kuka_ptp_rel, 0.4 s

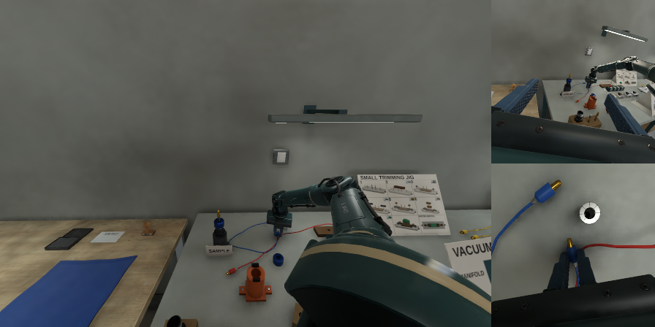R joints 85 78 -122 60 -77 52 46, 374 -673 20, 6 -12 -99, -91 -42 -1, 15. L joints 25 25 7 131 -83 76 -21, 383 111 400, 28 -96 -7, -96 -28 -3, 110. Torso joints 470. Base. Head -51 18. Camera 88 -72 592, 60 -74 -32, -78 -63 0

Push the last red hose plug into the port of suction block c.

R: PTP_REL {A1 4.87, A2 4.81, A3 1.00, A4 7.73, A5 -7.57, A6 4.58, A7 11.50}
R: GRIP(0.2)
